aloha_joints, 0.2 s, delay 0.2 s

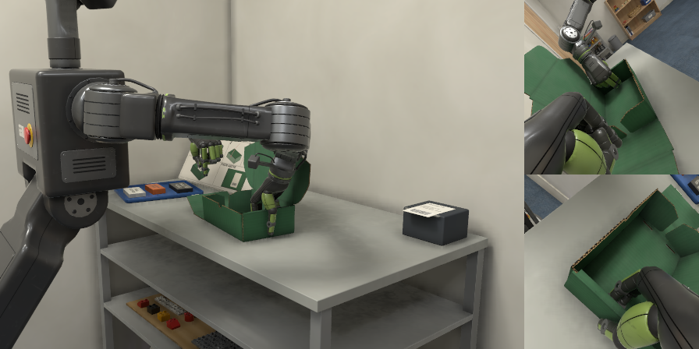R joints 85 31 -103 85 105 -60 -47, 469 -97 20, -2 -27 -96, -11 96 -27, 5, tips 17 36 124, 23 57 125, 7 55 123, -10 43 56, -22 42 51. L joints 57 57 -54 90 119 -73 -67, 464 218 117, 1 -25 -97, -2 97 -25, 0, tips 21 -44 80, 17 -46 124, 6 -43 74, -10 -40 66, -22 -39 60. Torso joints 429. Base. Camera -295 -1203 442, 55 81 -20, 83 -56 0
[0.987, 0.999, -0.946, 1.563, 2.079, -1.278, -1.178, 0.00, 0.021, -0.044, 0.080, 0.017, -0.046, 0.124, 0.006, -0.043, 0.074, -0.010, -0.040, 0.066, -0.022, -0.039, 0.060, 1.481, 0.537, -1.795, 1.490, 1.830, -1.055, -0.820, 0.05, 0.017, 0.036, 0.124, 0.023, 0.057, 0.125, 0.007, 0.055, 0.123, -0.010, 0.043, 0.056, -0.022, 0.042, 0.051, 0.429, 0.000, 0.000, 0.000]

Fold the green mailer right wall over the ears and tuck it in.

[1.009, 0.986, -0.955, 1.485, 2.124, -1.343, -1.271, 0.00, 0.022, -0.044, 0.081, 0.018, -0.048, 0.124, 0.007, -0.043, 0.075, -0.010, -0.040, 0.067, -0.022, -0.039, 0.060, 1.483, 0.533, -1.799, 1.488, 1.828, -1.058, -0.814, 0.00, 0.016, 0.068, 0.108, 0.022, 0.045, 0.120, 0.005, 0.043, 0.117, -0.011, 0.043, 0.056, -0.022, 0.042, 0.051, 0.429, 0.000, 0.000, 0.000]
